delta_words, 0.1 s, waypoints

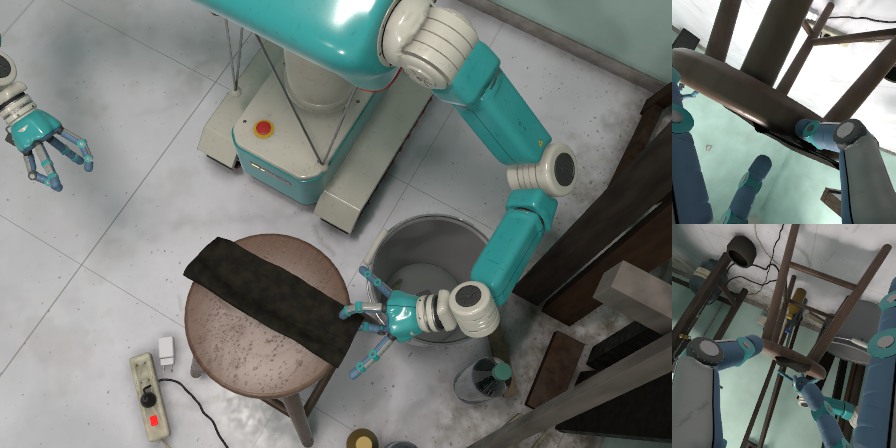R -478 1099 466, 53 56 -64, 84 -21 50, 50, tips 0 -31 123, 94 0 110, 0 32 123, -92 0 112. L 28 1127 207, -89 45 0, 44 87 -24, 33, tips 0 22 123, 96 0 109, 0 -24 123, -96 0 108. Camera 1586, 0 95 32, 100 0 0

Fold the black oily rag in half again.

R right 0t500500500i503500497m500499500r497500497 L up 2 near 1 ccw 1 close 5t500497500i500500500m500503500r500500500
